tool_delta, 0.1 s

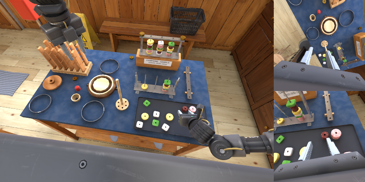R 272 691 285, 1 71 71, 100 1 -2, 48. L -227 336 378, 0 100 0, 71 0 70, 44. Base. Head 7 58. Camera 757, 0 85 53, 100 0 0

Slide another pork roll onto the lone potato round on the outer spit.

R479545480502500498500 L500500500 B500500500 E500500
